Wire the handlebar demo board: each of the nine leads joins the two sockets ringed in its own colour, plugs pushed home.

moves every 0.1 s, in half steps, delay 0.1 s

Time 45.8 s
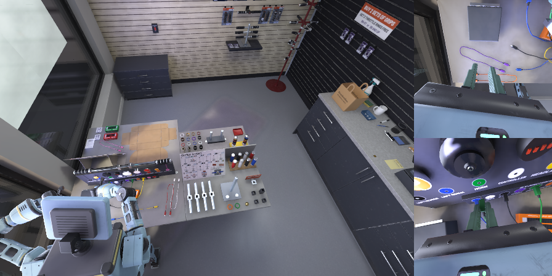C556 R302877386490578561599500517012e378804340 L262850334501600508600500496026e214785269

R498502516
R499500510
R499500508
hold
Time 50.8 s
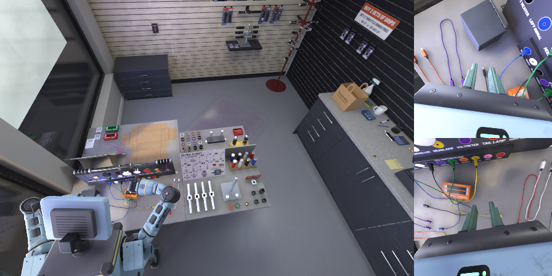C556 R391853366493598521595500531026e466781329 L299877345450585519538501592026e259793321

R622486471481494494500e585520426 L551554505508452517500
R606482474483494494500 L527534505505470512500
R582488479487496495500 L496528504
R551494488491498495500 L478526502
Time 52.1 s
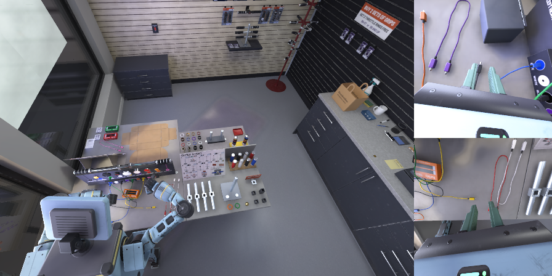C556 R417850360497600507594500535026e482786314 L303890346439579509516500599026e272806326

L496552496500510500500
L496558498502508498500
L498558498502506498500
L498548500500504500500
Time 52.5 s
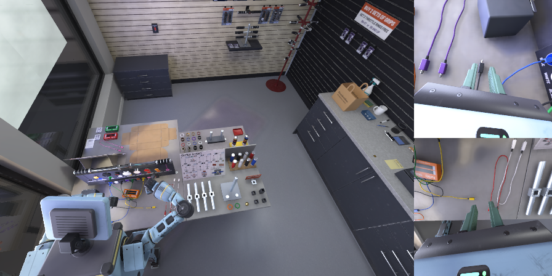C556 R417850360497600507594500535026e482786314 L302901346440579513521500598026e273813325

L494532501
L494518501
L494510501
L498506500
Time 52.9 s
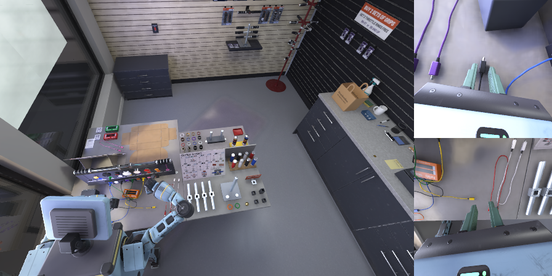C556 R417850360497600507594500535026e482786314 L301907346440579514522500598026e274816325

L498504502
hold
hold
hold
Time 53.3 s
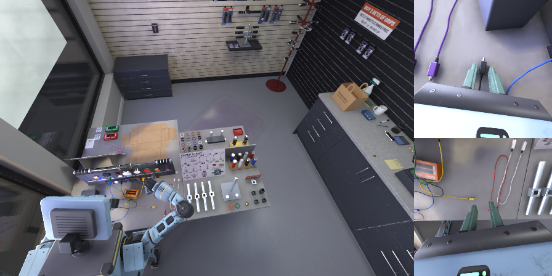C556 R417850360497600507594500535026e482786314 L301907346440579514522500598025e274816325

L500504500500500500475
hold
hold
L498504500
L496492502500502498500
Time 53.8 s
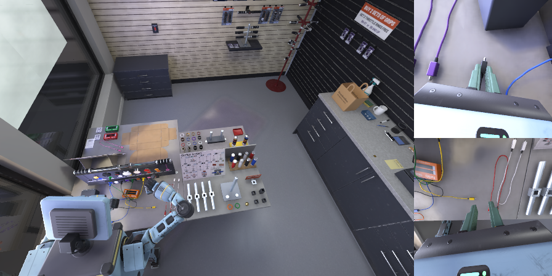C556 R417850360497600507594500535026e482786314 L301907346440579514522500598012e274816325

L490470505500508498500
L485442510500514500500
R500500500 L483418512500516500500
L479406514498518500500
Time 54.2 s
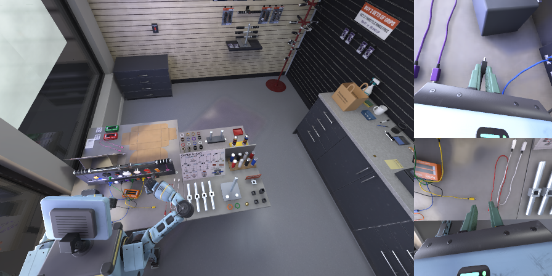C556 R417850360497600507594500535026e482786314 L298899348442579519529499596012e268807325

L470404517498524500500
L458408523500532500500
L449414528500540500500
L439426533500550500500e414440445
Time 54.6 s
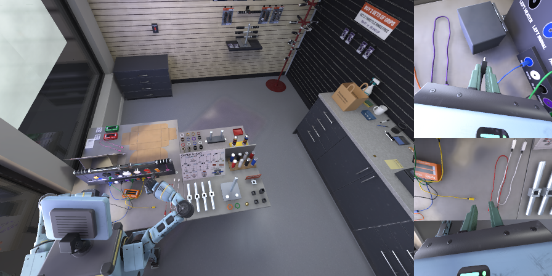C556 R417850360497600507594500535026e482786314 L291879352447579530549499587012e255790319

L432440538500556500500e389466425
L424466542500562500500e378506411
L420496545500566500500e381538400
L424524544500566500500e399554402
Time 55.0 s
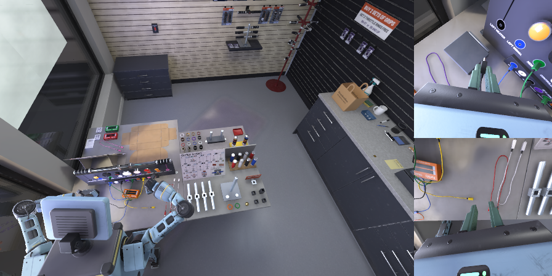C556 R417850360497600507594500535026e483787314 L276868361464579549581500559012e231789300

L433536548502560500500e429548419
L451542552502548502500e461542452
L472534557500536502500e486534483
L486524554500522500500
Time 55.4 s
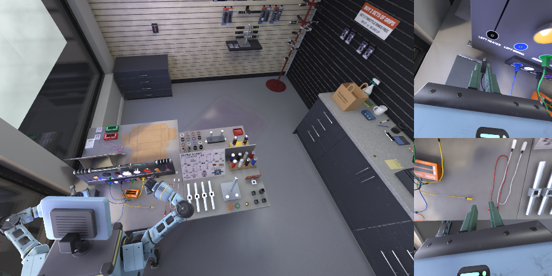C556 R417849360497600507594500535026e483786314 L263875371486579560597500523012e221798289

L493512543500510500500
L497504530
L498500520
L498500514
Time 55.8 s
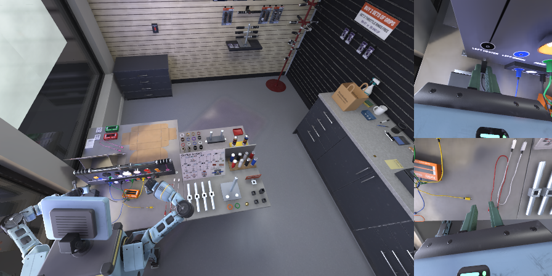C556 R417850360497600507594500535026e482786314 L262877380490579561599500516012e223799292

L499500508
L498500504
L498500502
hold
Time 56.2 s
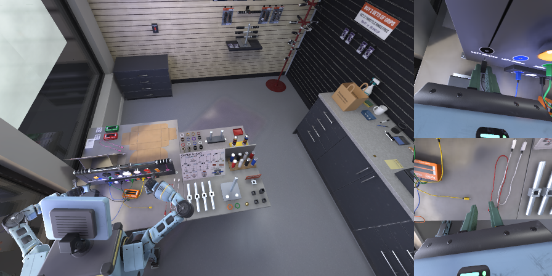C556 R417850360497600507594500535026e482786314 L261877381490579561599500516012e224799293

hold
hold
hold
L501500508
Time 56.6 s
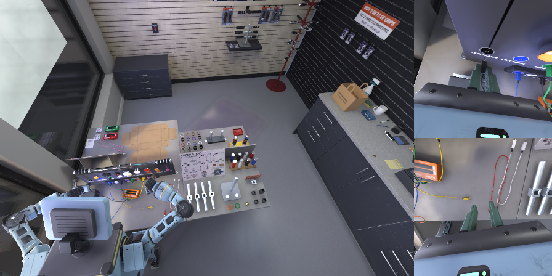C556 R417850360497600507594500535026e482786314 L261877381490579561599500516012e224799293

L502498516
L500498520
L498500518
L498500516
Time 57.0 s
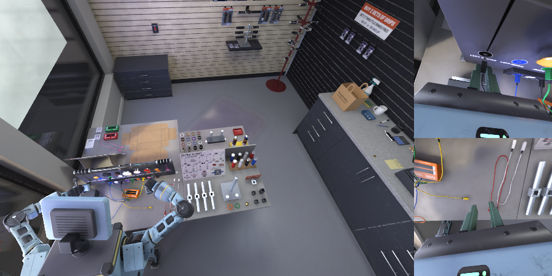C556 R417850360497600507594500535026e482786314 L261877385490579561599500516012e226799295

L496500519
L496500521
L496500523
L496500523
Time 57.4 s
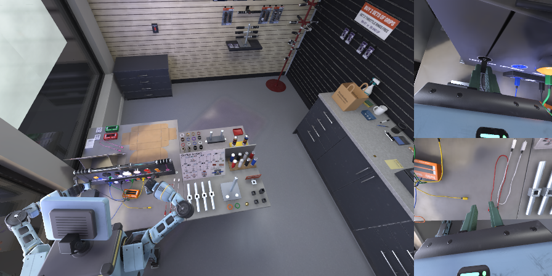C556 R417849359497600507593500535026e482786314 L261877386490579560599500516012e227799297

hold
hold
L495500527
L495500533
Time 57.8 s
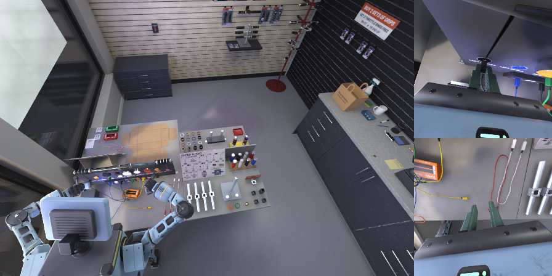C556 R417849359497600507593500535026e482786314 L261877387490580560599500516012e227799297

L495500531
hold
hold
L496500519
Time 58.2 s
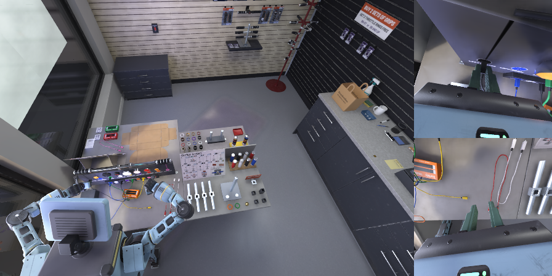C556 R417849359497600507593500535026e482786314 L261877388490580559599500516012e228799298

L497500508506500499514
L499500506
hold
hold
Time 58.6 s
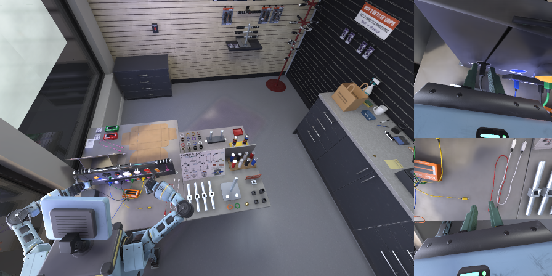C556 R417850360497600507594500535026e483786314 L261878389490579561599500516026e227800297

L500494496
L502484486
L505468471
L515454448500490500500e483470476
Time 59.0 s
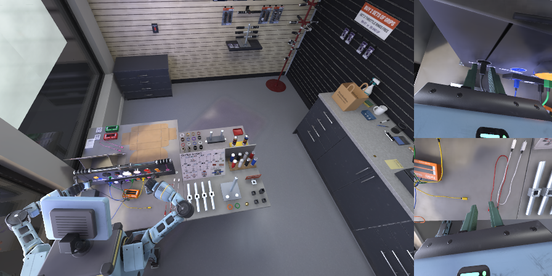C556 R417850360497600507594500535026e482786314 L261875387490579561599500516026e225798294

L523450431498474500500
L538466419498448500500
L547484414500424500500
L555502410500408502500
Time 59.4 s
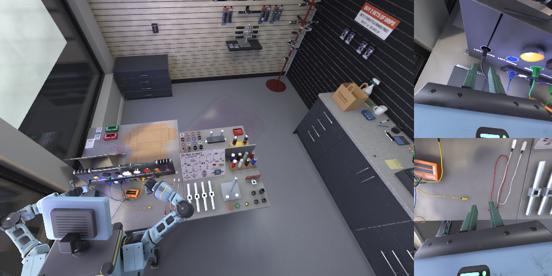C556 R417849360497600507594500535026e483787314 L268867369470579554587499549026e227795296

L559508409500402502500e584514587
L562514405498400502500
L566516402498400502500e590526573
L570526400498402500500e595504564
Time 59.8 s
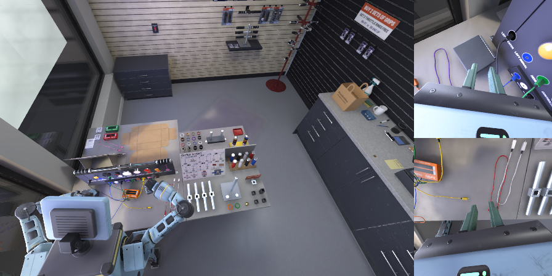C556 R417850360497600507594500535026e482786314 L279869352445579525541500591026e244799313

L572528402500402500500e601474556
L572532402500400502500e585486541
L576538401500398502500e555526526
L580542401500398500500e528552513
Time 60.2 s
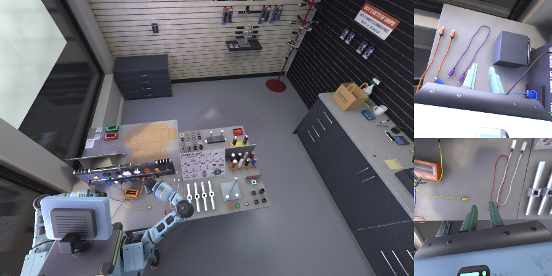C556 R417850360497600507594500535026e482786314 L294875331441579483471499596026e260798322

L580544405498402498500e506558503
L568536422498420498500
L550528442500440500500
L524524459500466500500
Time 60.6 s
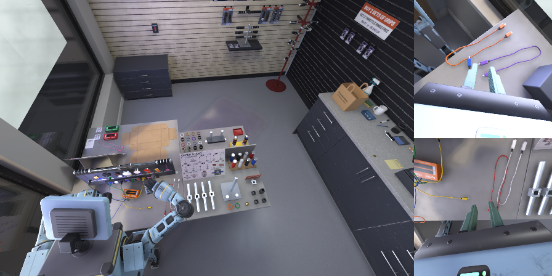C556 R417850360497600507594500535026e482786314 L310883313464579450419500559026e261808322

L501524472
L492520481
L493514489
hold
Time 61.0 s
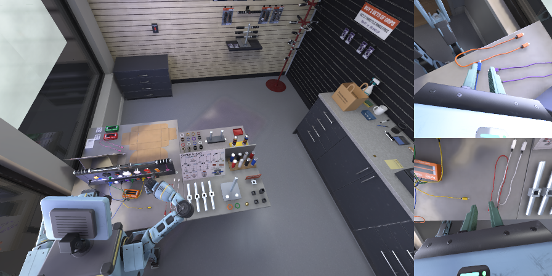C556 R417850360497600507594500535026e482786314 L310887307469579447414500551026e259811321

L498502498
L500500500
hold
hold
L500500500
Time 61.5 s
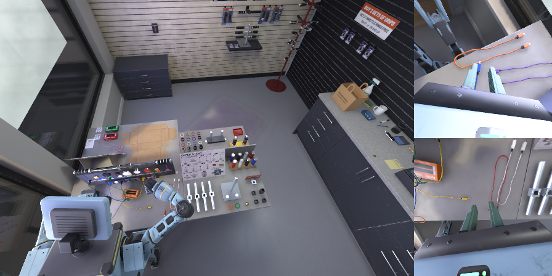C556 R417850360497600507594500535026e482786314 L310888307469579447414500551026e259811321

L500510498500498500500
L499530494
L499554492500496500500
L501576488500494500500
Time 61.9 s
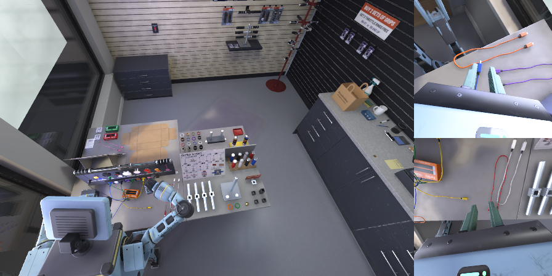C556 R417850360497600507594500535026e482786314 L310894306470579447413500550026e259815320

L500576486500494500500
L499550490
L497524494
L498510496
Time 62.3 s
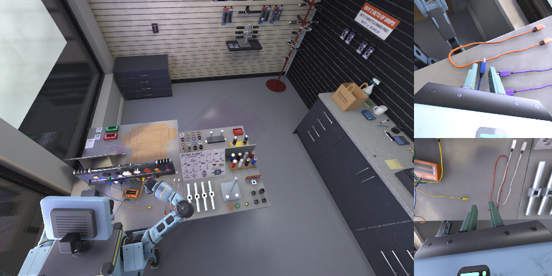C556 R417850360497600507594500535026e482786314 L310906304471579446412500547026e260823319

L498506496
L500504498
hold
hold
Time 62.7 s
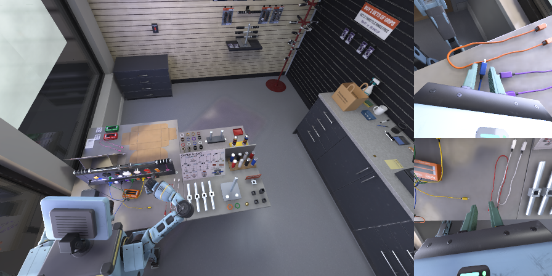C556 R417850360497600507594500535026e482786314 L310907303471579446412500547026e260823319

hold
L498500500500500500474
hold
L500500500
hold
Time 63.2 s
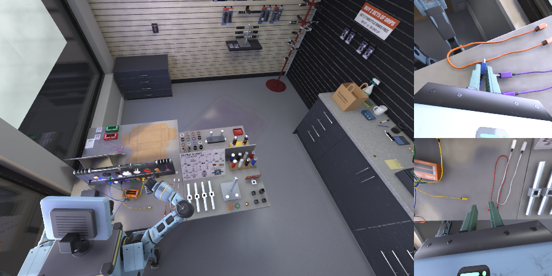C556 R417850360497600507594500535026e482786314 L310907303471579446412500547012e260823319

L498490502500502500500
L495472507500508500500
L488448519500522500500e505458512
L480430536498540500500e512440517
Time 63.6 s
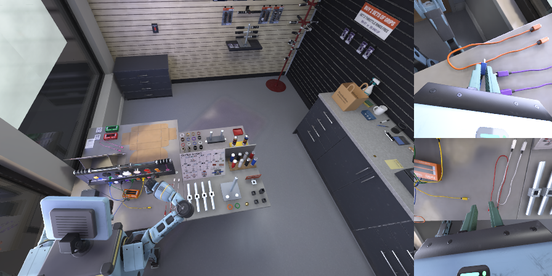C556 R417850360497600507594500535026e482786314 L308901305467579448416500554012e260819320

L472424555498556500500
L465434568500570500500
L462444579500578502500
L465450582498582502500
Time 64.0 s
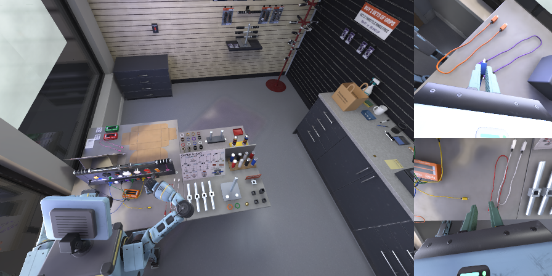C556 R417850360497600507594500535026e482786314 L301886319446579470451500587012e263806323

L465454586498584500500
L467460586500584500500
L469466584500582500500e485444490
L471472584500582500500e476446484
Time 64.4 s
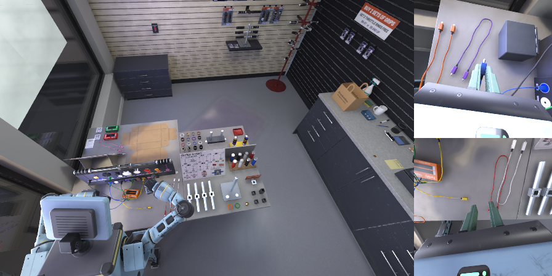C556 R417850360497600507594500535026e482786314 L294878337438578506511500599012e262794322

L473478585500582500500e461452478
L475486583498582498500
L477490581498584498500e434484463
L481494581500584500500e412514453
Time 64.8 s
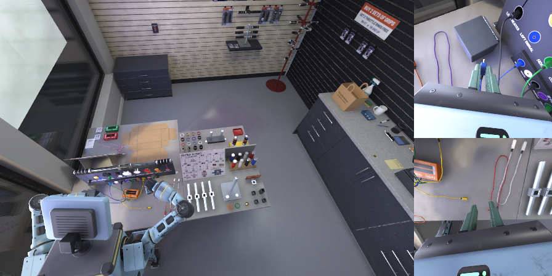C556 R417850360497600507594500535026e482786314 L288874356454579540566501575012e252787316

L481498581500582500500e414524449
L481502583500578500500e420526446
L482508578500566500500e443522458
L488516572500546498500e474520481
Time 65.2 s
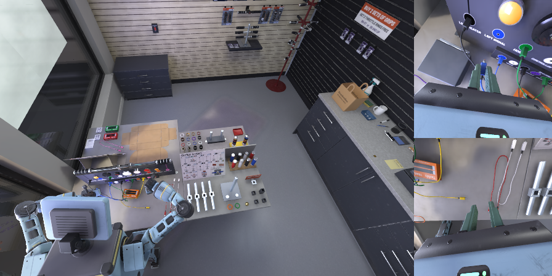C556 R417850360497600507594500535026e482786314 L284874373482579559596501528012e237792306

L491516561500528498500e489526495
L493512545500512500500e498528502
L493504533
L496500523
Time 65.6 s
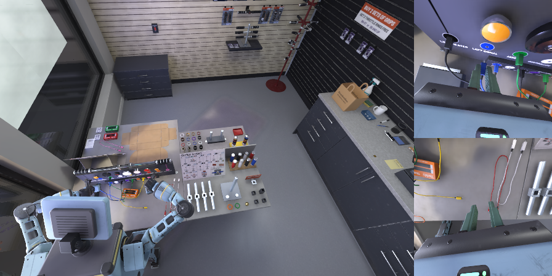C556 R417849360497600507594500535026e482786314 L283876384489579561599501516012e236796306

L497502512
L499500510
L499500506
hold
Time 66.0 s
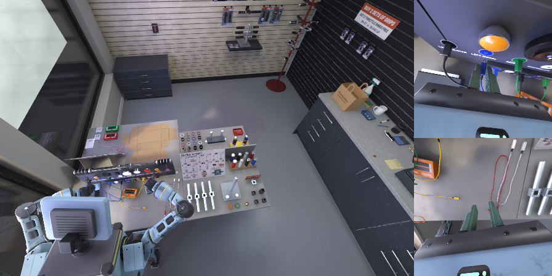C556 R417850360497600507594500535026e482786314 L283876386489579561599501516012e237796307

L500500500
hold
hold
hold
L499502510
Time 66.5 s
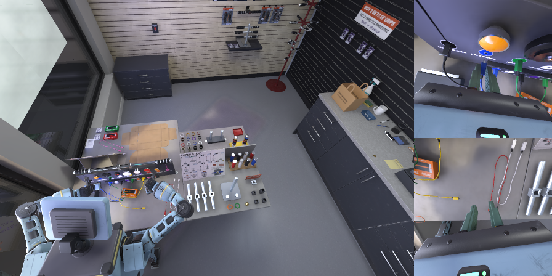C556 R417850360497600507594500535026e482786314 L283876386489579561599501516012e237796307

L498502518502502500500
L496502521
L496500519
L496498521
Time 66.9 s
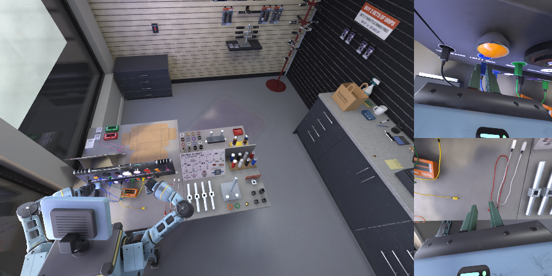C556 R417850360497600507594500535026e482786314 L282877389490578562599500515012e238797308

L496500519
L496500523
L495500525
L497500525
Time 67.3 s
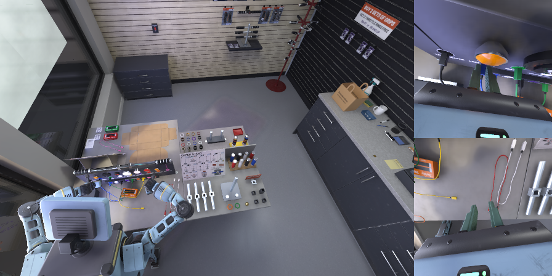C556 R417849359497600507594500535026e482786314 L282877392490579560599500516012e239797309

hold
hold
hold
hold
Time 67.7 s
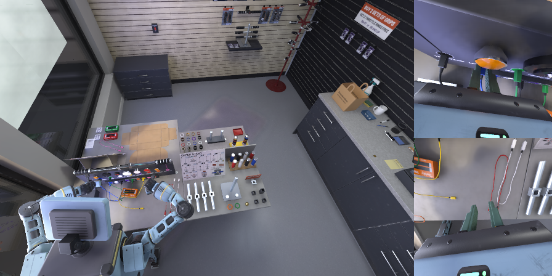C556 R417849359497600507593500535026e482786314 L282877392490579560599501516012e240797309

hold
L497500510
L496500504504500500514
L498500502
hold
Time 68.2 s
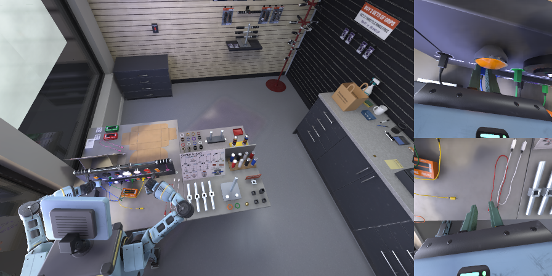C556 R417850360497600507594500535026e482786314 L281877392490578561599500516025e239797309

hold
L500496498
L502484486
L505466469500498500500
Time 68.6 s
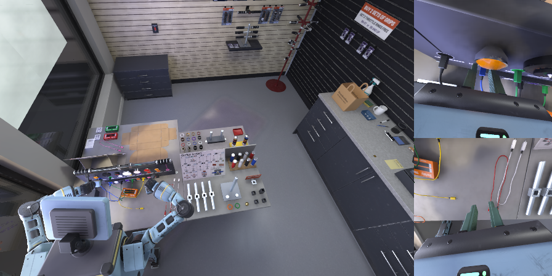C556 R417850360497600507594500535026e482786314 L282874390490578562599500516026e238796308

L504450445500480500500
L502446429498456500500e499464494
L497464432498428500500e526476519
L492488441500406500500e551496541
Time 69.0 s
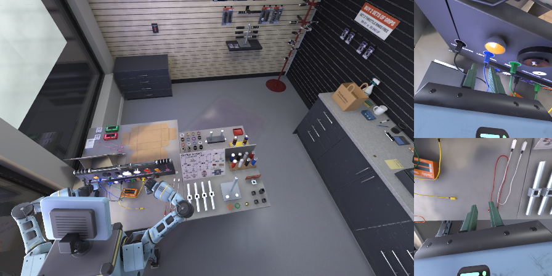C556 R417850360497600507594500535026e482786314 L282866378473579556590500544026e238790307

L490502443500396502500
L492502445500396502500
L496508440498396500500
L498508440498394500500e547524529
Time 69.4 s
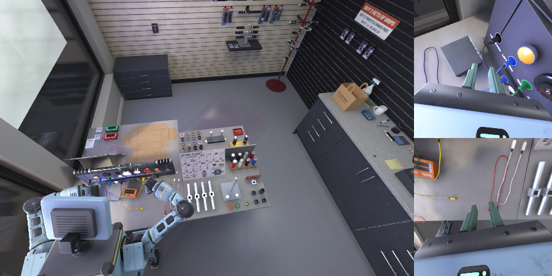C556 R417850360497600507594500535026e482787314 L280866366442579521534500594026e250795316

L500510440500396502500e545504523
L503510439500396502500e538492518
L508512441500396500500e521500510
L510512443500396500500e504504502
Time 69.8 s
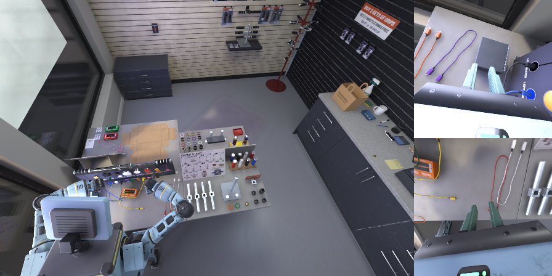C556 R417850360497600507594500535026e482786314 L281869351447579469450501587026e257795320

L512516442500398500500e485512494
L514520444500396500500e464522486
L516522448500396500500
L519522450500396500500
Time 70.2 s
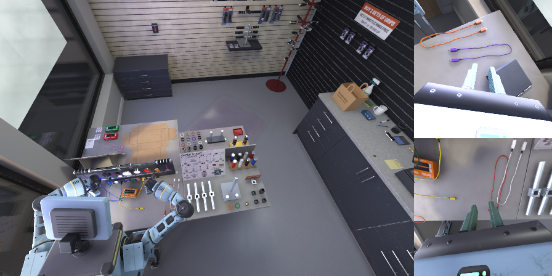C556 R417850360497600507594500535026e482787314 L284873341478578442407501537026e251799317

L519522454502398500500
L517526456500398502500
L518526460500396502500
L518526464500396500500
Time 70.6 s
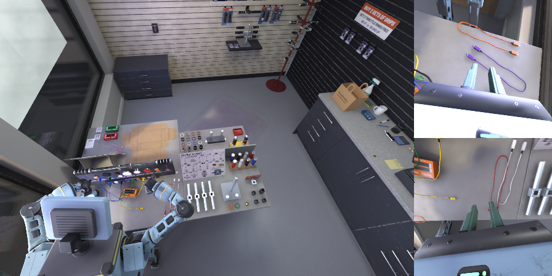C556 R417850360497600507594500535026e483787314 L288878332523579443408500462026e234803305

L516528466500396500500
L515526468500400500500
L509522475500418500500
L508516483500440500500
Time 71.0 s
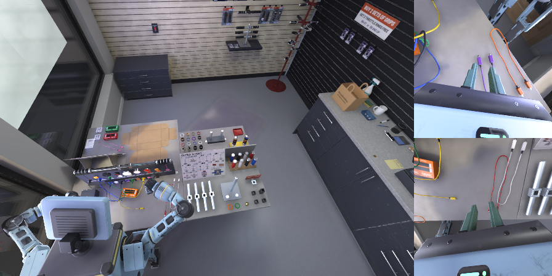C556 R417850360497600507594500535026e483787314 L291883325555579472455500411026e219806285

L513518489500468500500
L519522492
L519520494
L514512497
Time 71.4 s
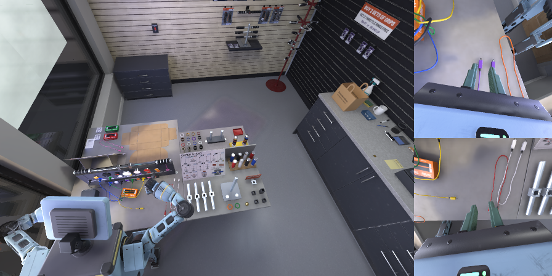C556 R417850360497600507594500535026e483787314 L294887323558579480468500405026e217807282

L506506497
hold
hold
hold
L504514500500494500500
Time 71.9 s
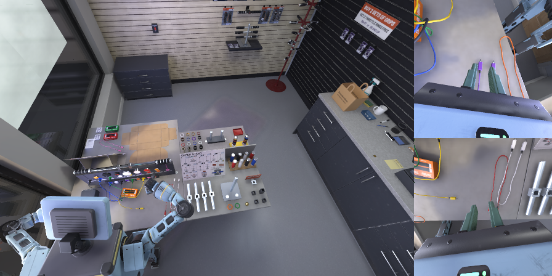C556 R417850360497600507594500535026e482787314 L295888323558579480467500405026e218808282

L510532497500488500500
L515550494500482500500e507516507
L518560496500480500500
L512562497500486502500
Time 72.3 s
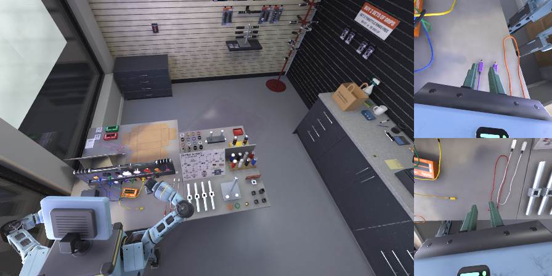C556 R417849360497600507594500535026e482786314 L297896322560579486477500403026e219811284

L506560497500494502500
L504542500
L506526499500498500500
L506512497
